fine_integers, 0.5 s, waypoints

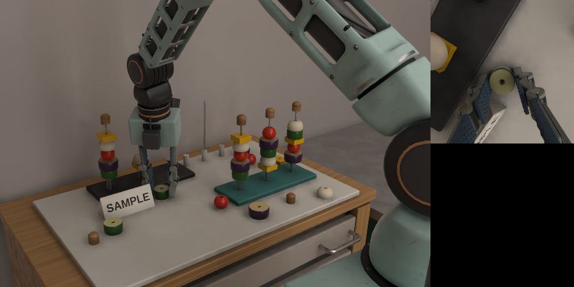R 610 72 37, 14 -11 -98, -62 -78 0, 34. Base. Camera -242 476 517, 78 -50 -37, -54 -84 0
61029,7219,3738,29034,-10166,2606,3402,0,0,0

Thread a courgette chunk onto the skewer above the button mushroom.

61035,7142,6399,29058,-10103,2612,2930,-20,-23,0
